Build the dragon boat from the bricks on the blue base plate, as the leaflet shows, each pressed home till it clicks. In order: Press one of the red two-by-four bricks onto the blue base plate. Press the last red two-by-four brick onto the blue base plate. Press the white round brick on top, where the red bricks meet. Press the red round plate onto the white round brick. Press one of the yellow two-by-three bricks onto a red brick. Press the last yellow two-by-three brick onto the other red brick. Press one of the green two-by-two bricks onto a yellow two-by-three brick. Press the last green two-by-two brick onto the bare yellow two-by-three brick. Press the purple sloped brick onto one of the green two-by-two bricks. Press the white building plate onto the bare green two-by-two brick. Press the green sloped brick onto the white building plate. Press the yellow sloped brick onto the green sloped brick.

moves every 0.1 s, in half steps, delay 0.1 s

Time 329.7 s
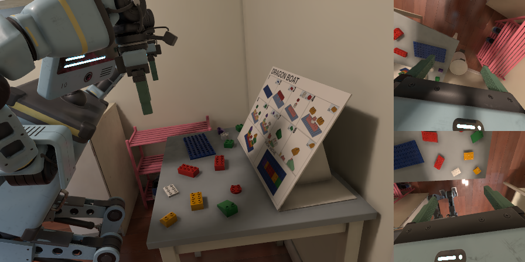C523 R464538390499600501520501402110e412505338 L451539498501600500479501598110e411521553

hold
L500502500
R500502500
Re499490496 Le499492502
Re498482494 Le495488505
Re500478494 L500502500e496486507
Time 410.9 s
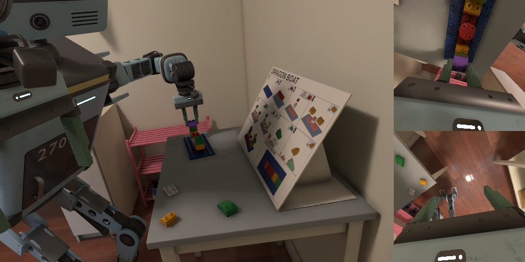C523 R449538311500600501467501405110e376477288 L483589480501600500402501481031e445530546

L498510501
L500504500
L500502500
hold
hold
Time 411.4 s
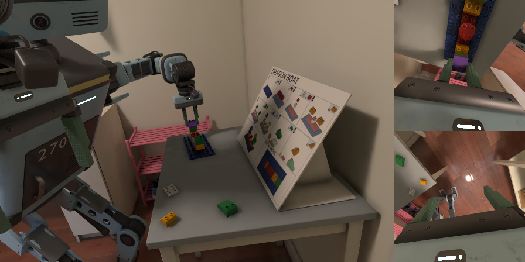C523 R449538311500600501467501405110e376477288 L483589480501600500402501481031e445530546

L500502500500500500518
hold
hold
hold
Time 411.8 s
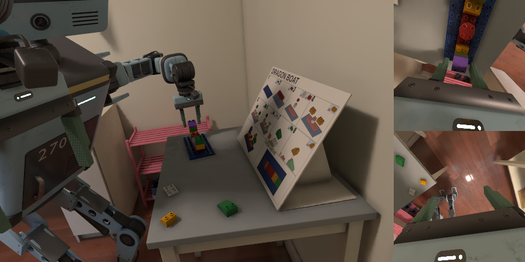C523 R449538311500600501467501405110e376477288 L483589480501600500402501481049e445530546

L500494500
L500484500
L500470500501500502500
L500452500
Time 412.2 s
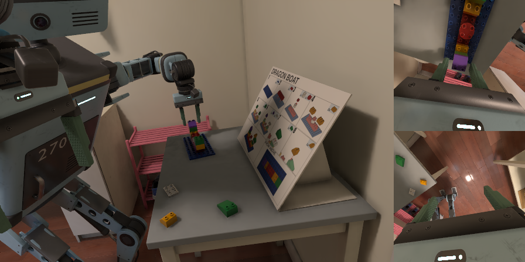C523 R449538311500600501467501405110e376477288 L483587480500600501402500481049e445530546

L499446490
L494450473500498500500
Re498500501 L490464449500494500500e543472475
L484484423500492500500e564464461
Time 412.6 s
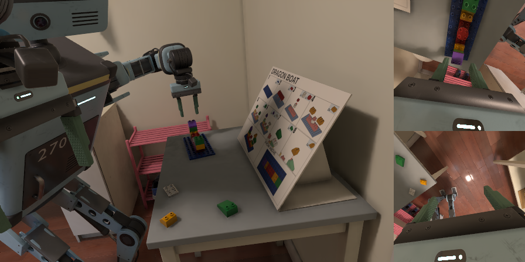C523 R449538311500600501467501405110e376477288 L482576476500600500402500480049e447528545

L481502406500492500500e580462444
L476514395500490500500e590462422
L477518390500490500500e592464407
L476520388498490501500e586474400
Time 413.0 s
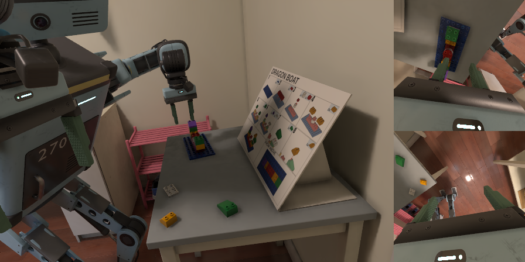C523 R449538311500600501467501405110e376476288 L477576454500600501404500473049e464519533

L476524388498488501500e579478390
L475530391498488501500e570488380
L477534392498490499500e559498379
L477536392498490499500e549504380
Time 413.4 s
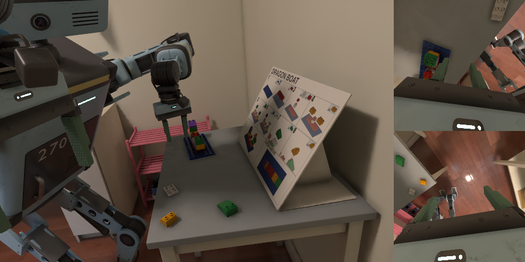C523 R449538311500600501467501405110e376476288 L472582430500600501406500465049e482514508

L478538394498490501500
L478540396498490501500
L481538406500490500500
L484536423499492498500
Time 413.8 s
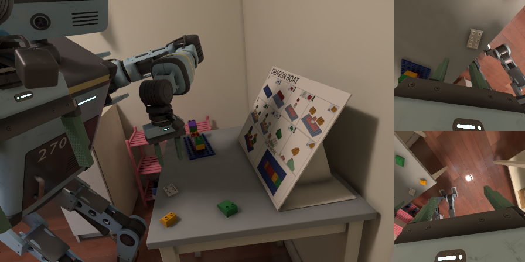C523 R449538311500600501467501405110e376476288 L467591407500600501409500458049e491517481

L489530447498496499500e502514441
L494522473498498501500
L499514490
hold
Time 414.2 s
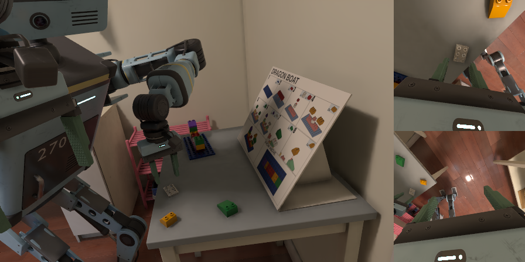C523 R449538311500600501467501405110e376476288 L465596397500600501411500455049e491520466

hold
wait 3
L499506498
L501516498
L501528498
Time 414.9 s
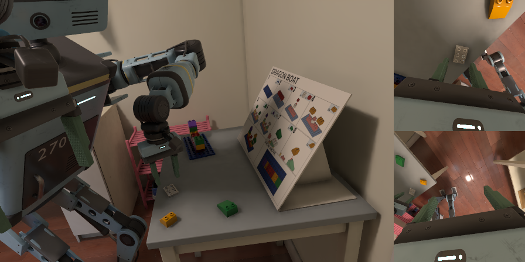C523 R449538311500600501467501405110e376476288 L465597397500600500411500455049e492521466

L501534498
L499528498
L500520500
L500510500
